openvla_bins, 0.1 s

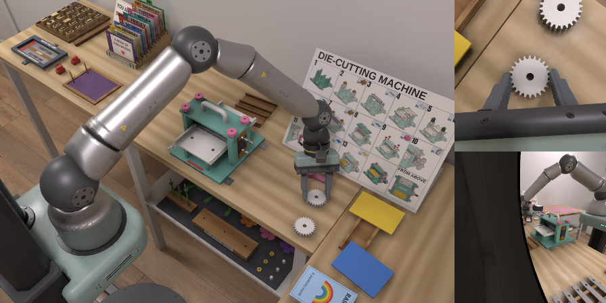R 240 116 1178, 7 93 35, -100 7 0, 50. Camera 981, -5 -67 -74

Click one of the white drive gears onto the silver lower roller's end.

128 124 124 128 128 128 100
